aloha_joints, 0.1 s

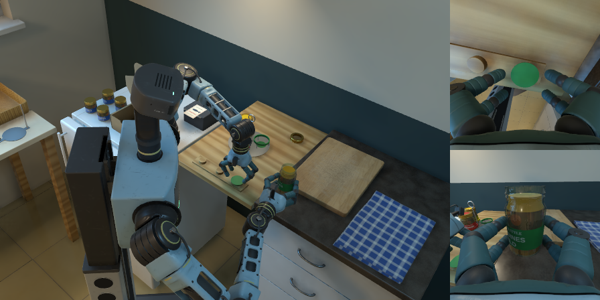R joints 44 30 -75 112 -29 -22 168, 482 120 163, 59 81 0, 81 -59 0, 49, tips 18 -32 130, 19 34 131, -19 34 131, -19 -32 131. L joints 106 79 -122 132 -99 77 20, 348 285 43, 0 0 -100, 84 -54 0, 54, tips 19 35 118, 19 -35 118, -19 -35 118, -19 35 118. Torso joints 705. Base. Camera 135 -880 1158, 10 76 -64, 99 -9 5
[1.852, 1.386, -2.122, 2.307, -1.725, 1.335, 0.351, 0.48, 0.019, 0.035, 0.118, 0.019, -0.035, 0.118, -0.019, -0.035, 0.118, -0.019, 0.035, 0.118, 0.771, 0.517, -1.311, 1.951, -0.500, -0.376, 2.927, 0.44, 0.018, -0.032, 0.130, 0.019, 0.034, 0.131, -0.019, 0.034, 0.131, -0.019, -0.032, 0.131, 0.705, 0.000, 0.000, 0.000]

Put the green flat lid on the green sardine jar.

[1.844, 1.381, -2.127, 2.303, -1.735, 1.324, 0.354, 0.48, 0.019, 0.035, 0.118, 0.019, -0.035, 0.118, -0.019, -0.036, 0.118, -0.019, 0.035, 0.118, 0.771, 0.518, -1.311, 1.952, -0.499, -0.377, 2.927, 0.31, 0.018, 0.008, 0.112, 0.019, -0.024, 0.094, -0.019, -0.024, 0.094, -0.019, 0.023, 0.095, 0.705, 0.000, 0.000, 0.000]
